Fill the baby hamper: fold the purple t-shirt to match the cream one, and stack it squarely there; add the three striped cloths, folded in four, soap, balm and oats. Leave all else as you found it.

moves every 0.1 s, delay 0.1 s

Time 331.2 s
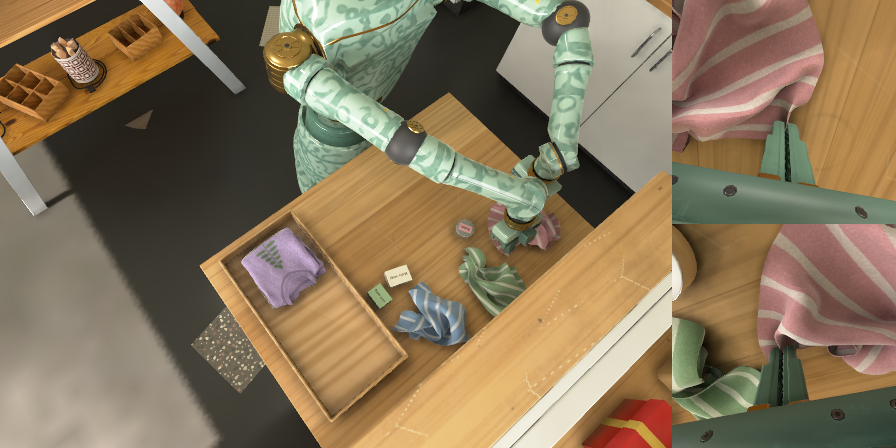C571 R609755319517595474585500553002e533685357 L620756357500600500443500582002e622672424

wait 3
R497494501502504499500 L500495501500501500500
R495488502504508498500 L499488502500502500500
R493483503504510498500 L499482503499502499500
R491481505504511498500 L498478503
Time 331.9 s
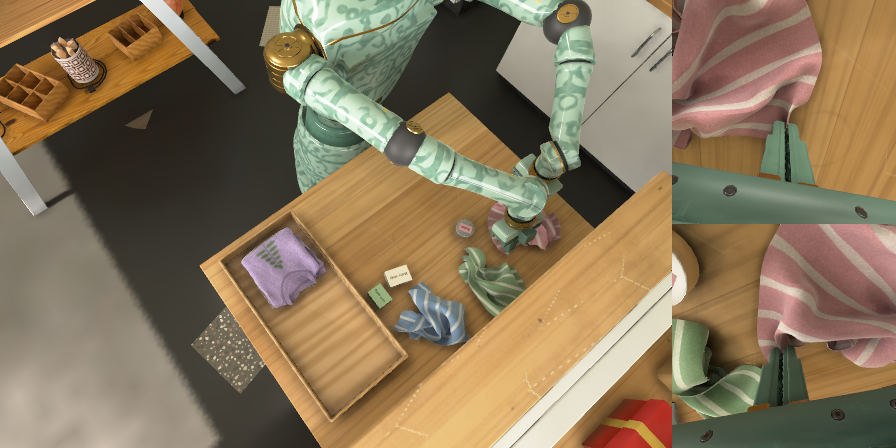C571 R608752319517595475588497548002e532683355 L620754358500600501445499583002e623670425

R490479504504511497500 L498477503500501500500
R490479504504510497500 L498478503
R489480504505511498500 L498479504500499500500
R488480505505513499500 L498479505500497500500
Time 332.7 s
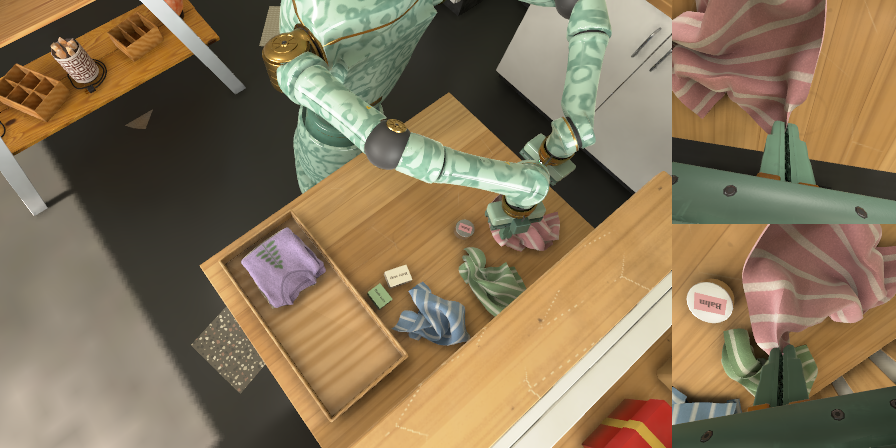C571 R600736323515597482598487514002e521668345 L619736361501600500441501581002e624658430

R484479506506513499500 L496480508500495500500
R484480506506514499500 L496480508500495501500
R484480507505514499500 L495480508500495501500
R484480509505513499500 L494480508501495500500
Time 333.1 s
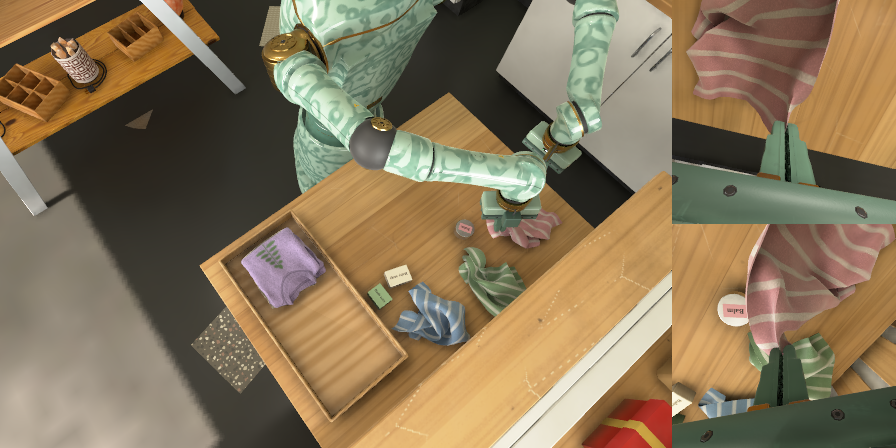C571 R593727325515598487599484493002e514661341 L618727364501600499435501576002e625653434

R483479510505513500500 L493480509
R482479511505513501500 L492479509500500500500
R481479513504513501500 L492479510
R480479514504513501500 L491479510500501500500
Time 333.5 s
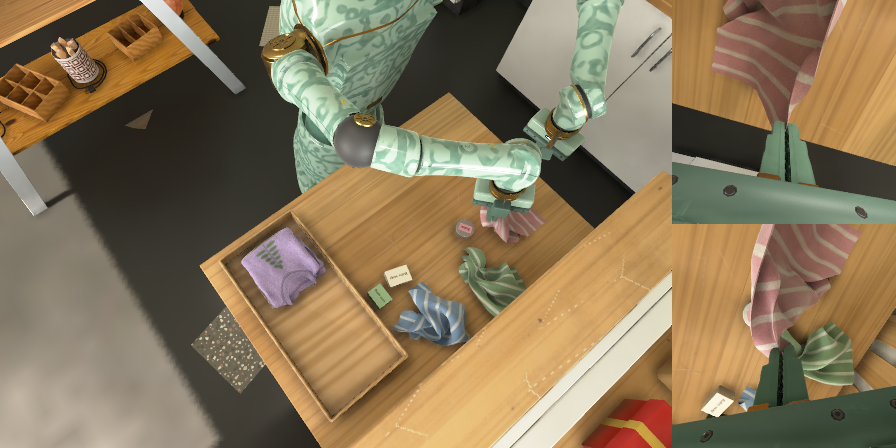C571 R586718328513599491595485472002e507654339 L615719367501600500432501574002e625647438

R479480515504513502500 L490480511500502500500
R479480517504513502500 L489480512
R479480518504512502500 L489480513
R479479519505512502500 L488479513501501500500
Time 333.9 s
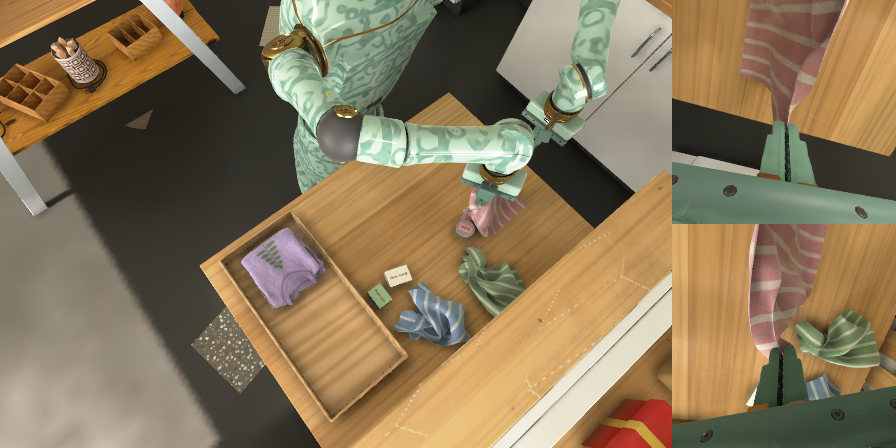C571 R578710335510599494588488454002e499648338 L611710372501600499434501575002e625642443

R479480519505513502500 L487480513501502500500e496485512
R480481519504513502500 L487481514e496485512
R479480520503510502500 L486480516500501501500
R478479521502508501500 L484479518500501501500
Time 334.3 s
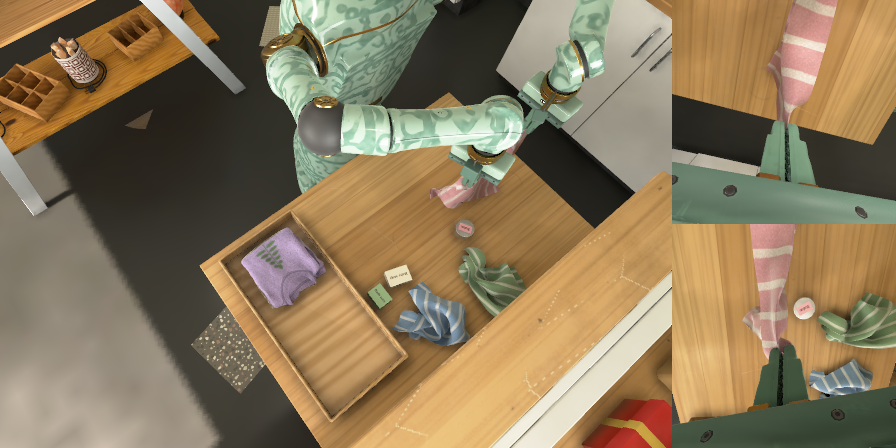C571 R569701343507600499578494437002e492642338 L606702378501600500435501576002e623636448

R477479523502507501500 L482479520500501500500
R477479524502507502500 L481479520500502500500
R477479524502507502500 L481480521
R479481522502507502500 L482482520501501500500e501496512
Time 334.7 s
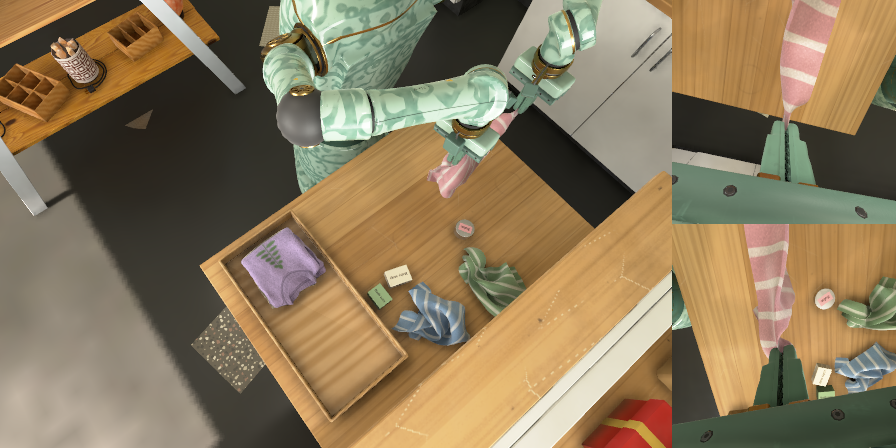C571 R559692352506600501570496429002e484637340 L599693386501600499437501578002e622630455

R483485518503507502500 L485485516501501500500e502499509
R487489514502506502500 L489489512
R493493508501504501500 L494494507
L498497503
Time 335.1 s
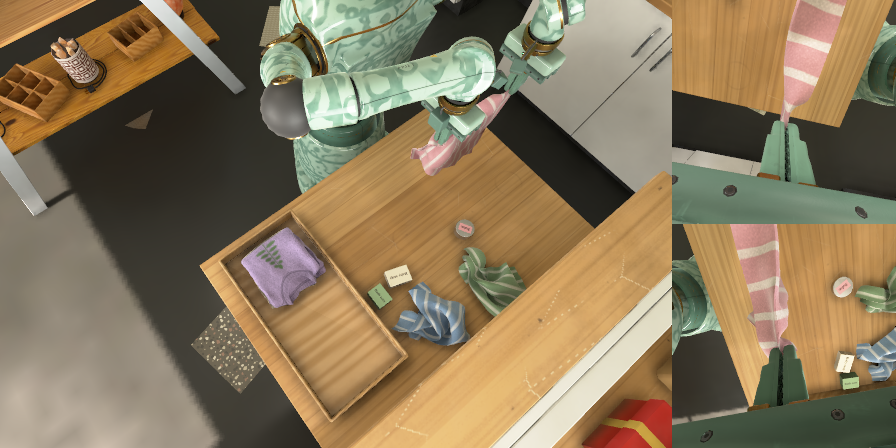C571 R552685360504600503562500422002e479633341 L592686393501600500438501579002e622628460

hold
hold
hold
hold
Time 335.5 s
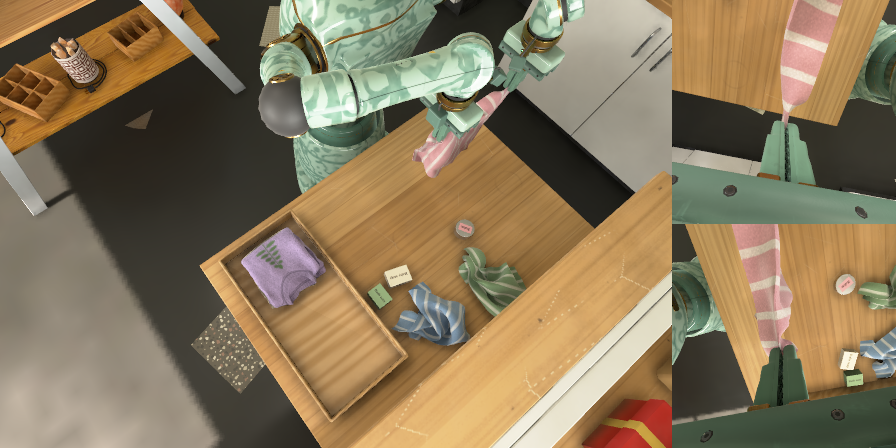C571 R552685360503600503562501421002e479633341 L592686393501600500438500579002e622628460

hold
hold
hold
hold
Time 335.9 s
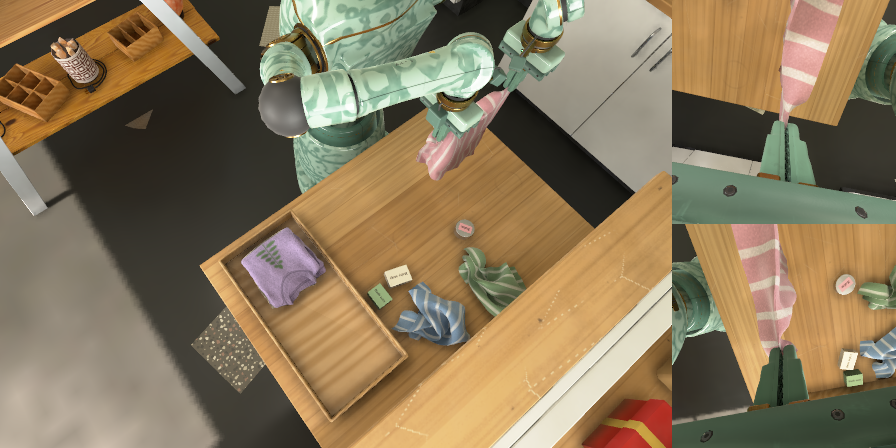C571 R552685360504600503562500421002e479633341 L592686393501600500438500579002e622628460

hold
hold
hold
hold
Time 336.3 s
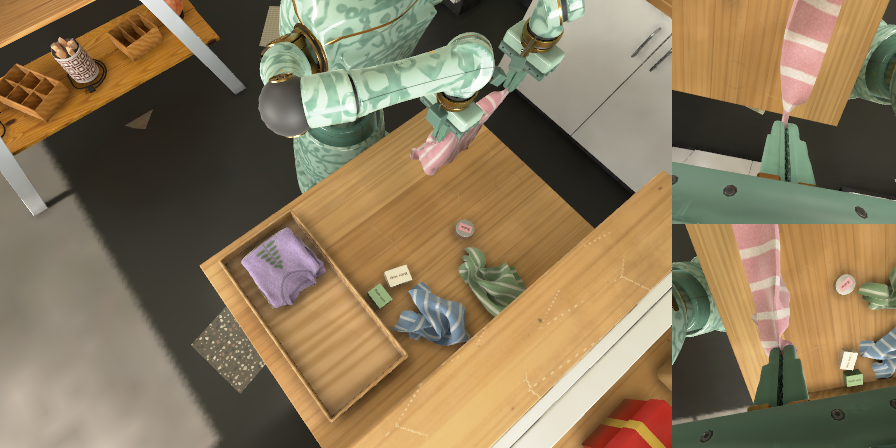C571 R552685360504600503562500421002e479633341 L592686393501600500438500579002e622628460

hold
hold
hold
hold
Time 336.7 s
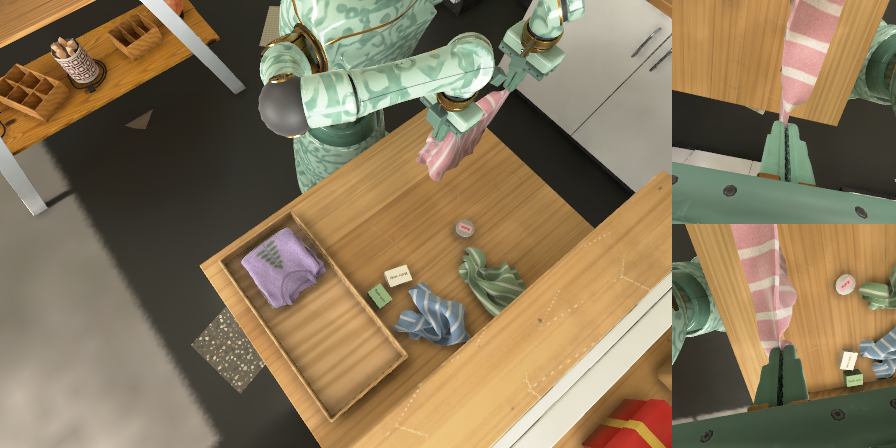C571 R552685360504600503562500421002e479633341 L592686393501600500438500579002e622628460

hold
hold
hold
hold
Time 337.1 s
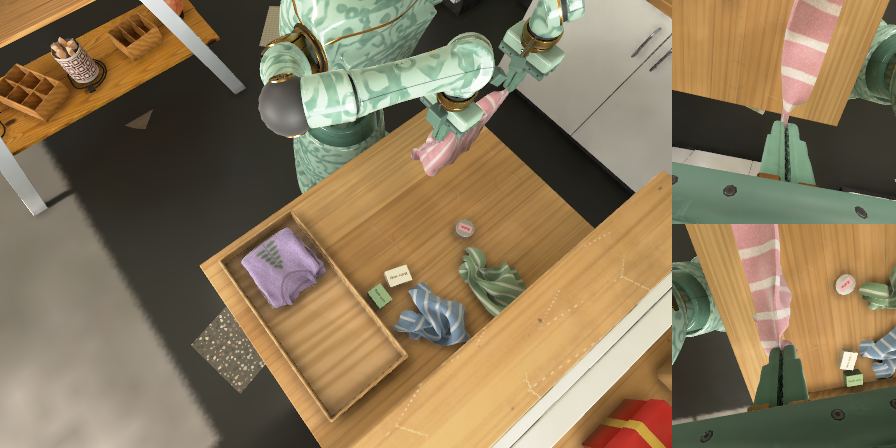C571 R552685360504600503562500421002e479633341 L592686393501600500438500579002e622628460

hold
hold
hold
hold
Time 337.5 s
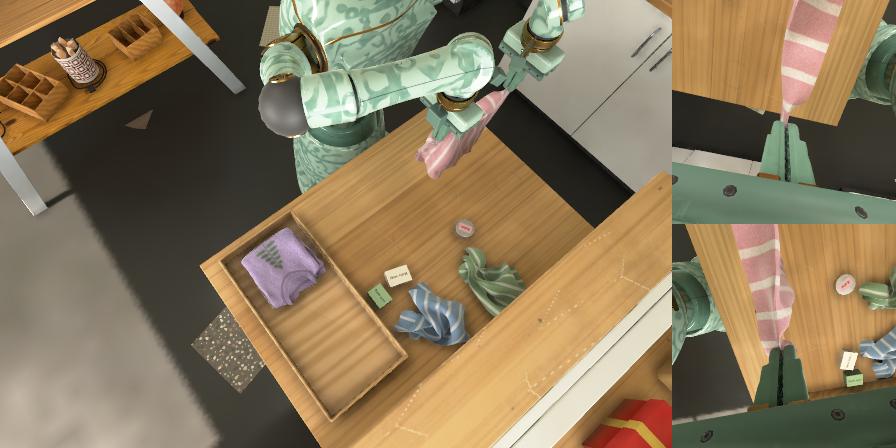C571 R552685360504600503562500421002e479633341 L592686393501600500438500579002e622628460

hold
hold
hold
hold
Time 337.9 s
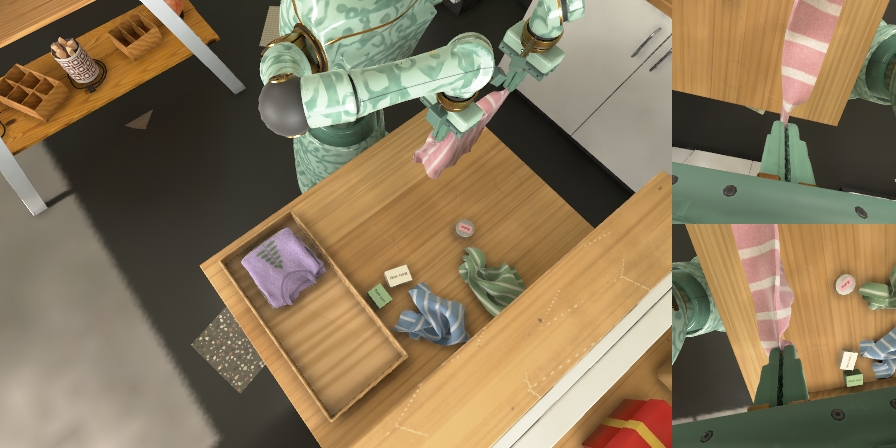C571 R552685360504600503562500421002e479633341 L592686393501600500438500579002e622628460

hold
hold
hold
hold
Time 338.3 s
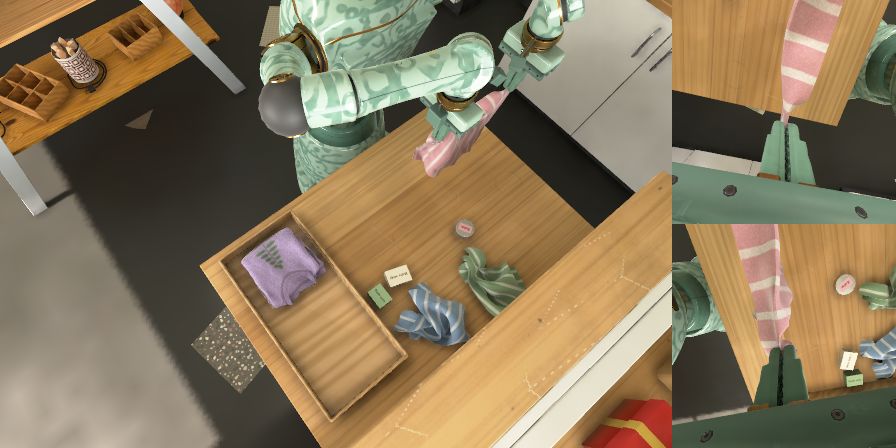C571 R552685360504600503562500421002e479633341 L592686393501600500438500579002e622628460

hold
hold
hold
hold
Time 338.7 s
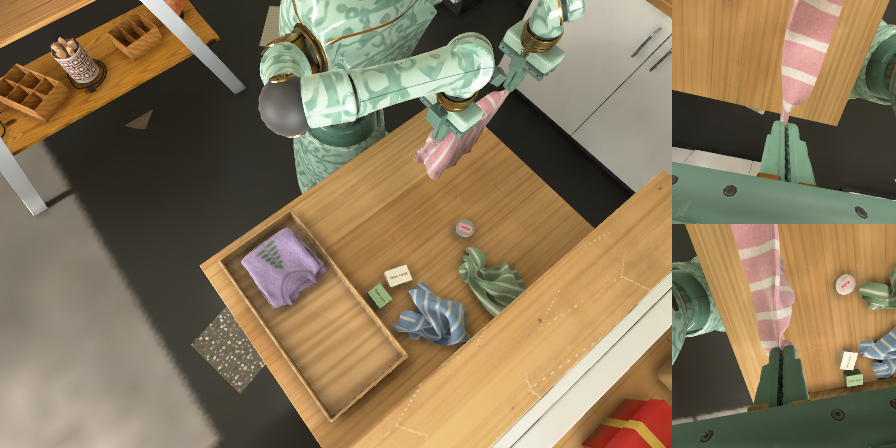C571 R552685360504600503562500421002e479633341 L592686393501600500438500579002e622628460

hold
hold
hold
hold
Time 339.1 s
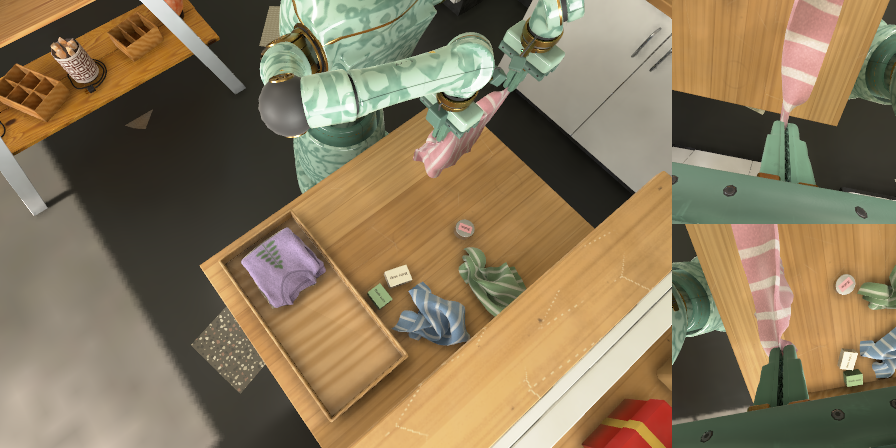C571 R552685360504600503562500421002e479633341 L592686393501600500438500579002e622628460

hold
hold
B492500500
B478500500
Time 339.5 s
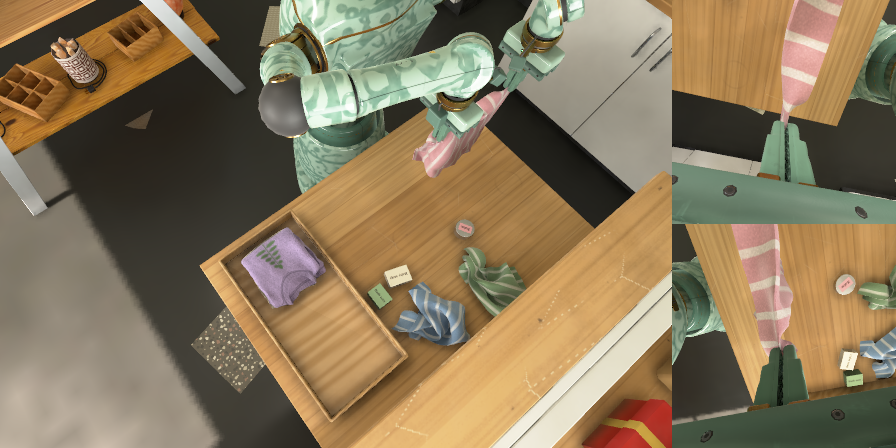C571 R551686361503600504562501421002e478633342 L592686393500600500438500579002e622628460

B463500500
B452500500
B448500500
B451500500
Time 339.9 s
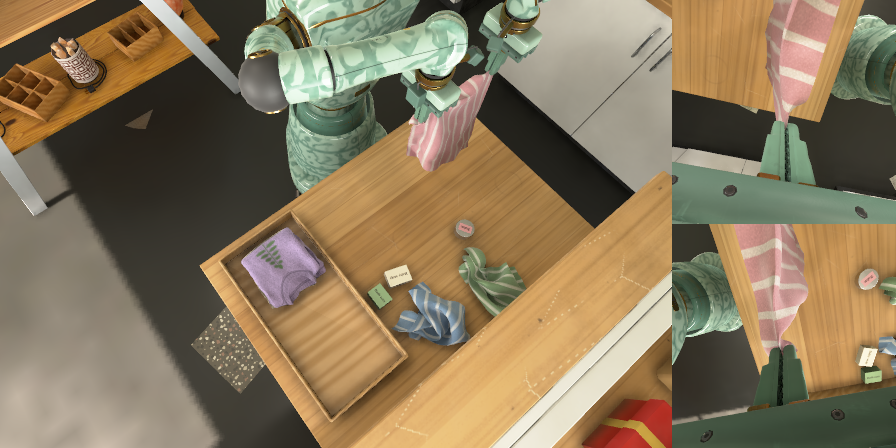C571 R541685374504600503562500421002e470633352 L581686407501600500438501579002e614628471

B460500500
B475500500
hold
hold
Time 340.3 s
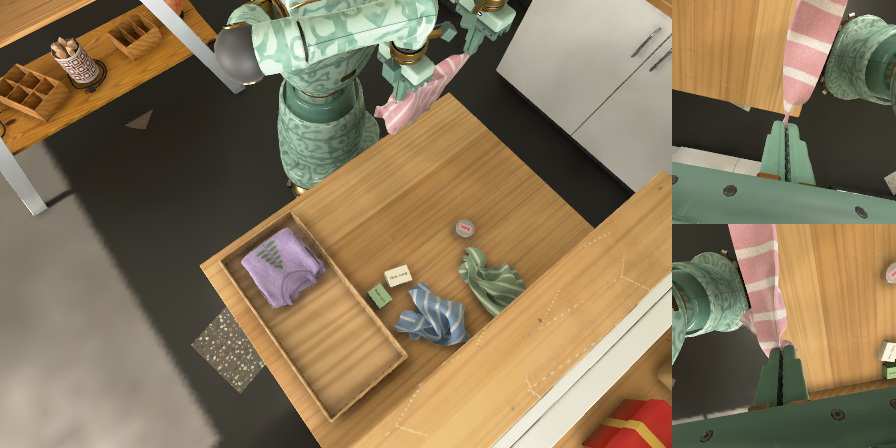C571 R532685386504600503562500421002e460633365 L572686418501600499438501579002e603628484

hold
hold
hold
hold
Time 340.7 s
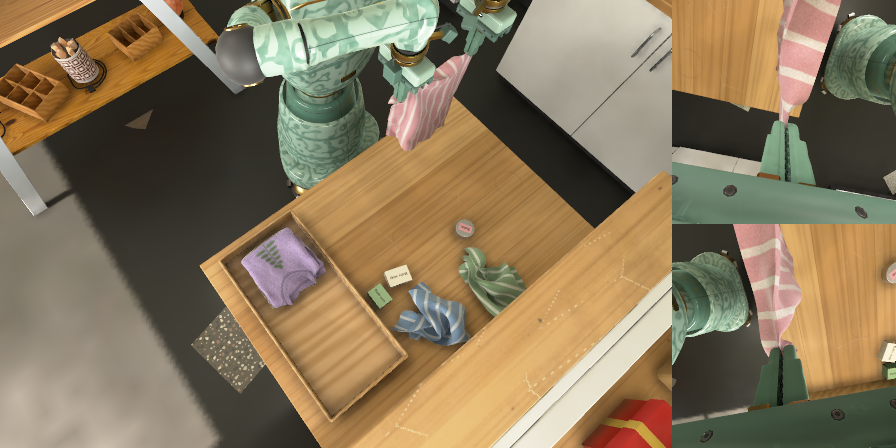C571 R532685385504600503562500421002e460633366 L573686418501600500438501579002e603628484

hold
hold
hold
hold
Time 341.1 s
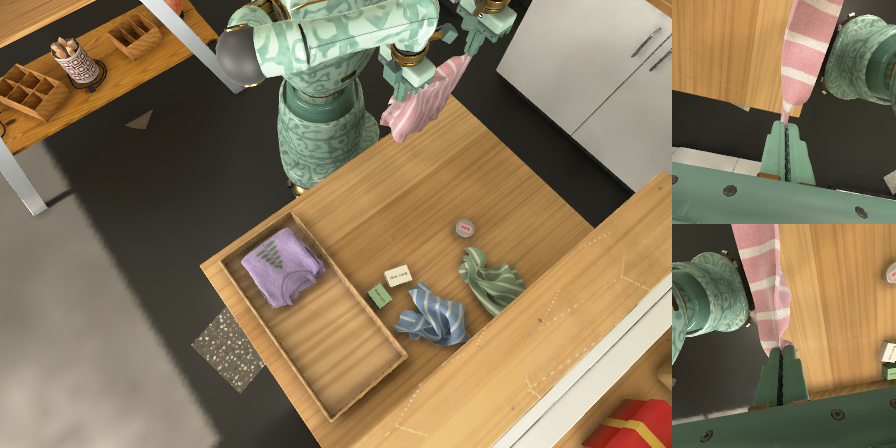C571 R532685385504600503562500421002e460633366 L573686418501600500438500579002e603628484

hold
hold
hold
R489503511503500502500 L490501511502500504500
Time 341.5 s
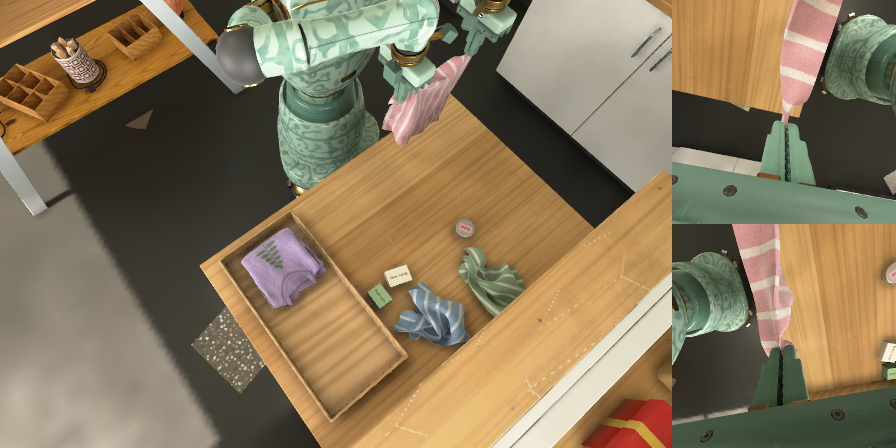C571 R532685385504600503562500421002e460633366 L573686418501600500438500579002e603628484

R478507522506500504500 L481503522504500507500
R472510529507500506500 L475504529505500509500
R471513531507500506500 L473505531505500509500
R475518529506500504500 L476513529505500507500
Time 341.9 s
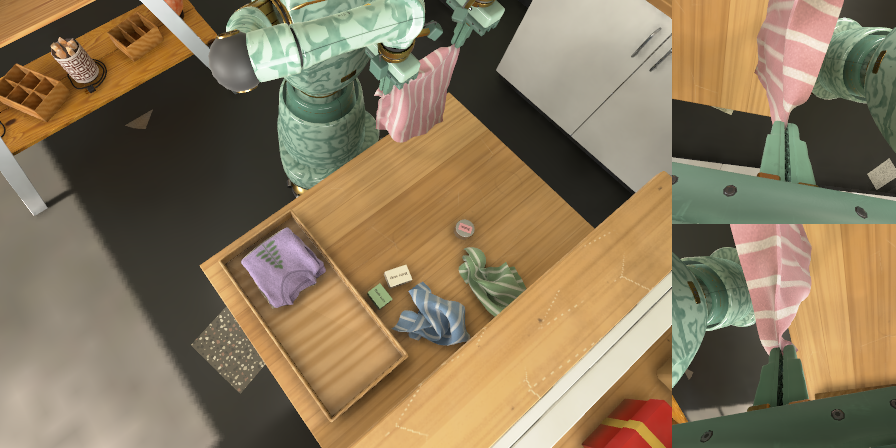C571 R522690396497599512561511422002e456636363 L564688429490599506439489578002e607631488

R479523525504500503500 L480520525
R484528520503500502500 L484527520502500502500e506508501
R488531515502500502500 L488532515502500502500e506509497
R493534508 L493535509
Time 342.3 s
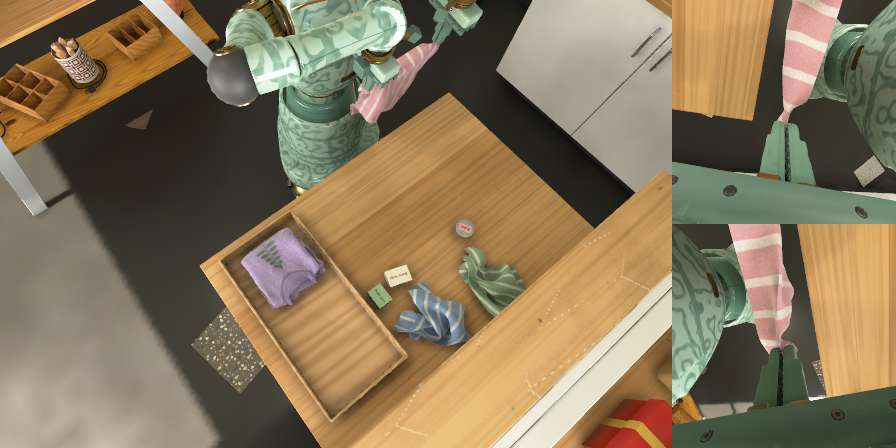C571 R515699404494599516561516422002e455640361 L557697437486599509439484578002e609634489

R498537503500500499500e506513494 L498537503500500500500
R500539501e507516493 L500539501
R499539501499500499500e509517493 L499540501499500499500
R499539500499500499500 L499539500498500499500
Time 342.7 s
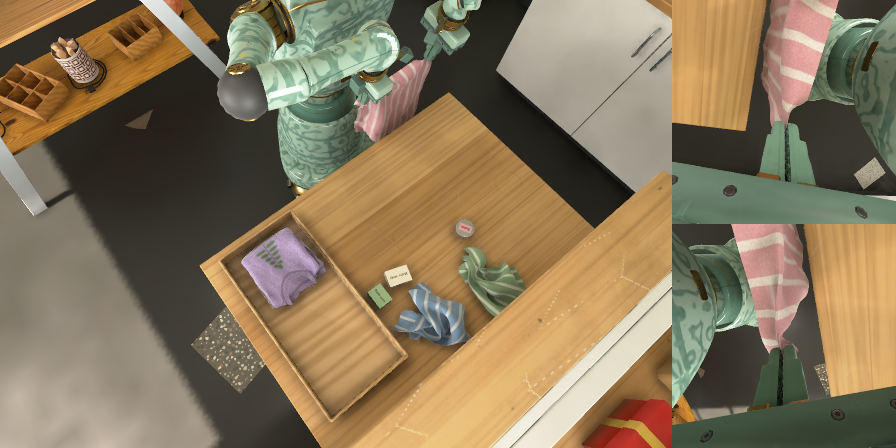C571 R514716405494599516561516422002e458646358 L556714438486598510439483578002e612640485

R500536500499500499500 L500536500
R500530500499500499500 L500530501
R500522501499500499500 L500523501499500499500
R500512501 L500512501
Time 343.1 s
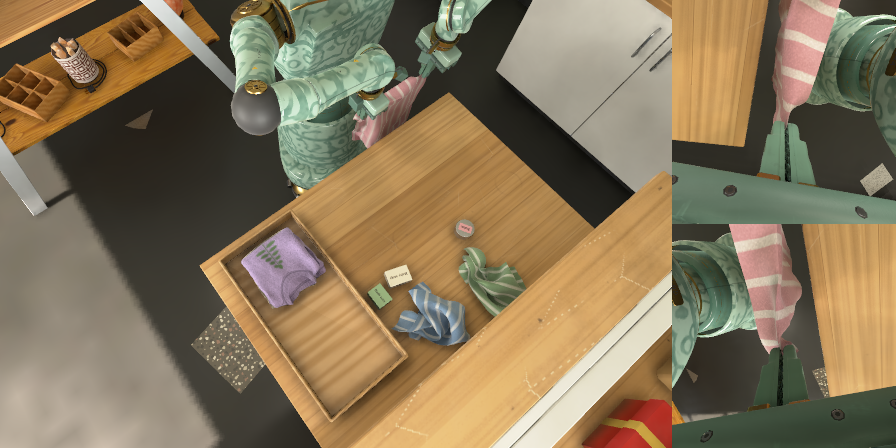C571 R514731405495599515561515422002e462654355 L556729438487599509439485578002e614647479

hold
hold
hold
hold
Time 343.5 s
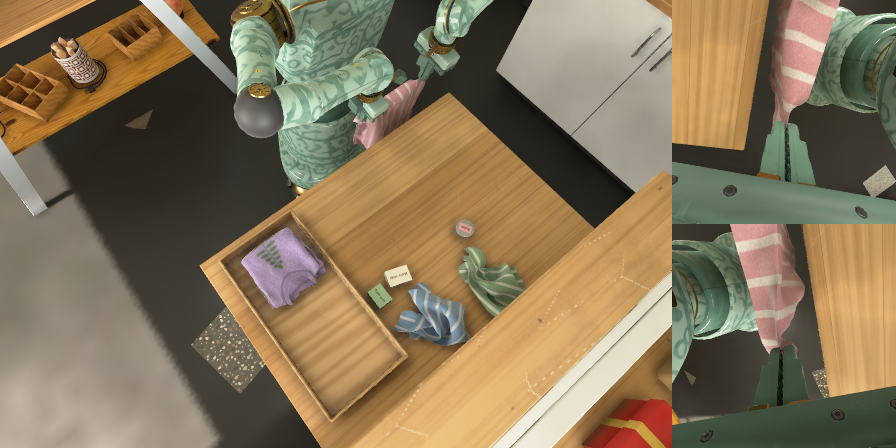C571 R514733405495599514561514422002e463656355 L556731438487599508439486578002e614648478

hold
hold
hold
hold
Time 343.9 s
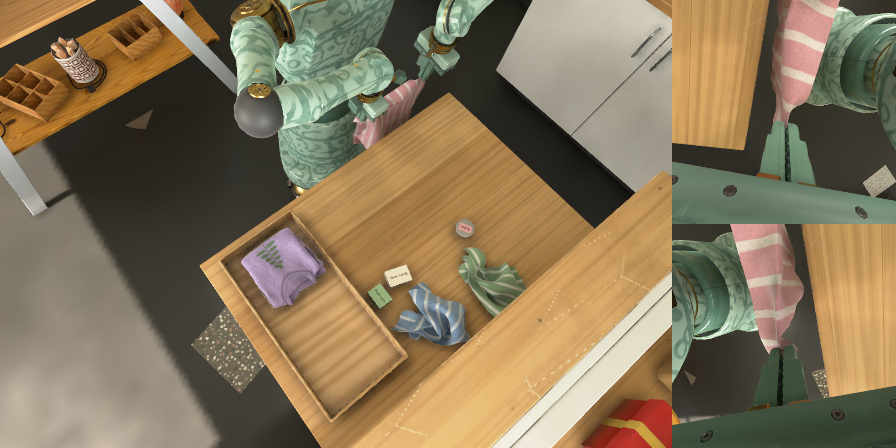C571 R514733405495599514561514422002e463656355 L556731438487599508439486578002e614648478

hold
hold
hold
hold
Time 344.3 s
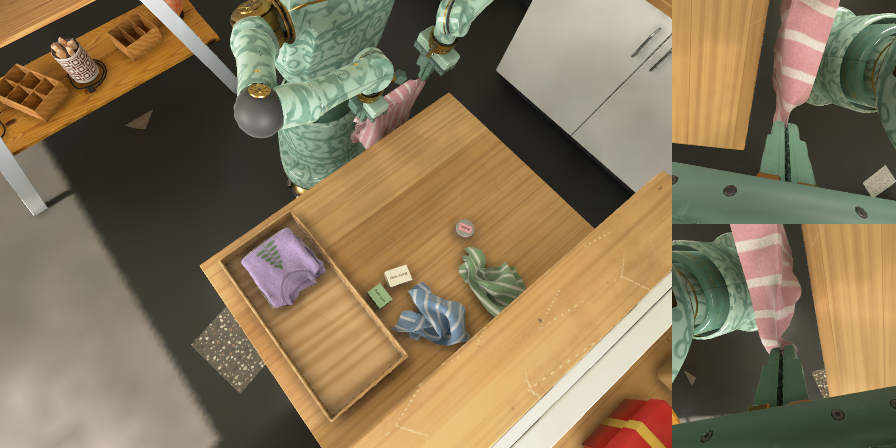C571 R515733405495599514561514422002e463656355 L556731438487599508439486578002e614648478

hold
hold
hold
hold
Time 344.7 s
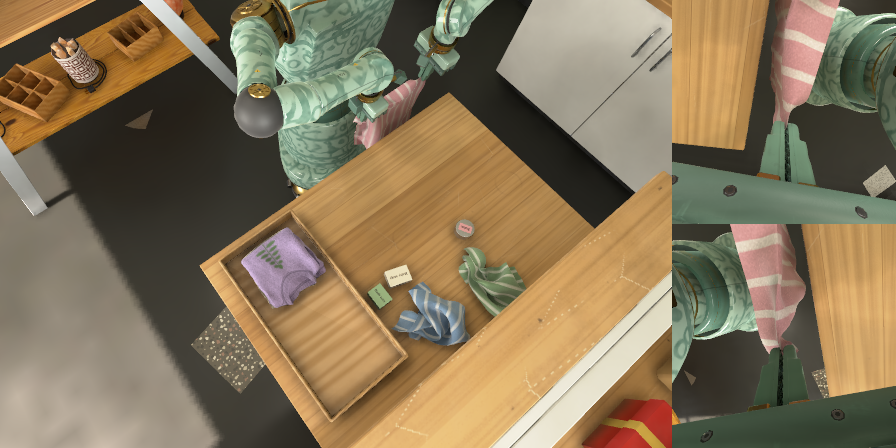C571 R515733405495599514561514422002e463656355 L556731438487599508439486578002e614648478

hold
hold
hold
hold
